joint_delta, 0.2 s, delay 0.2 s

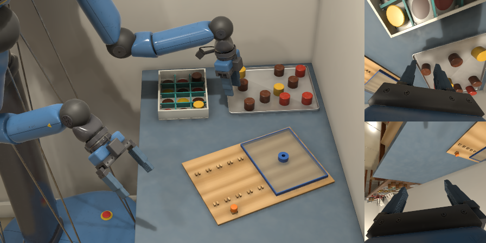R joints 5 -27 145 -12 -69 14, 405 -289 225, 72 -26 -64, 35 94 0, 94. L joints 11 14 92 5 -96 -25, 554 287 81, 18 -5 -98, 25 97 0, 45. Torso joints 728. Base. Camera 798 -1248 1358, -20 71 -68, 97 23 -4

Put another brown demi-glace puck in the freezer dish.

R499500500499500501500 L516651259484606597500 B500500500
